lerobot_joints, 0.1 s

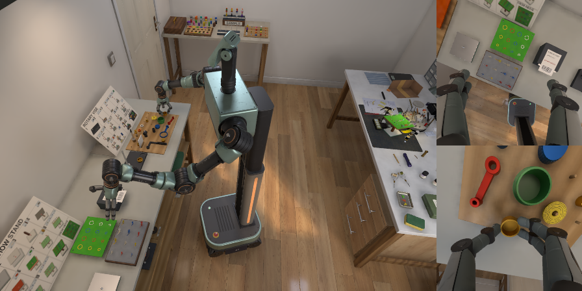R joints 0 53 59 58 -70 -25, 363 -645 45, 3 0 -100, 100 -2 3, 26, tips 0 -22 145, 12 21 146, -12 22 146. L joints 44 0 84 0 -110 90, 655 236 324, 29 0 -96, 0 -100 0, 126, tips 0 75 145, 12 -74 147, -12 -74 147. Torso joints 891. Base. Camera 324 923 1384, -16 -64 -75, -97 24 0
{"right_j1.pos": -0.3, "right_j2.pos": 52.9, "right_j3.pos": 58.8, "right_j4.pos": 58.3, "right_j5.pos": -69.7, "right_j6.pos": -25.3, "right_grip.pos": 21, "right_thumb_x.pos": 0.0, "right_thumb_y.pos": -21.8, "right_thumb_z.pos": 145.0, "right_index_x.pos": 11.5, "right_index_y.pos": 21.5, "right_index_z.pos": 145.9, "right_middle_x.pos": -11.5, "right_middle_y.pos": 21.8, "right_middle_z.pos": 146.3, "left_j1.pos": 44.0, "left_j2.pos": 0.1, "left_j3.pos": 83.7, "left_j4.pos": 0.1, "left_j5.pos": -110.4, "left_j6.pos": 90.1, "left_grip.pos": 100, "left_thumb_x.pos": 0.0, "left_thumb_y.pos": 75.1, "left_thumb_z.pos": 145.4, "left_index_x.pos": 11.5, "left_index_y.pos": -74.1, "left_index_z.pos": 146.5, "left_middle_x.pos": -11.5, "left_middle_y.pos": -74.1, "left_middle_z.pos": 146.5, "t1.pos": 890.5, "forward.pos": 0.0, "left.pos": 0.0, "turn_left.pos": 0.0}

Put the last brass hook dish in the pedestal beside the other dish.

{"right_j1.pos": -7.3, "right_j2.pos": 57.2, "right_j3.pos": 71.1, "right_j4.pos": 61.5, "right_j5.pos": -71.1, "right_j6.pos": -15.4, "right_grip.pos": 9, "right_thumb_x.pos": 0.0, "right_thumb_y.pos": -14.4, "right_thumb_z.pos": 142.7, "right_index_x.pos": 11.5, "right_index_y.pos": 16.6, "right_index_z.pos": 144.5, "right_middle_x.pos": -11.5, "right_middle_y.pos": 14.9, "right_middle_z.pos": 144.6, "left_j1.pos": 44.0, "left_j2.pos": 0.2, "left_j3.pos": 83.7, "left_j4.pos": 0.2, "left_j5.pos": -110.4, "left_j6.pos": 90.1, "left_grip.pos": 100, "left_thumb_x.pos": 0.0, "left_thumb_y.pos": 75.2, "left_thumb_z.pos": 145.4, "left_index_x.pos": 11.5, "left_index_y.pos": -74.1, "left_index_z.pos": 146.5, "left_middle_x.pos": -11.5, "left_middle_y.pos": -74.1, "left_middle_z.pos": 146.5, "t1.pos": 890.5, "forward.pos": 0.1, "left.pos": 0.1, "turn_left.pos": 0.0}
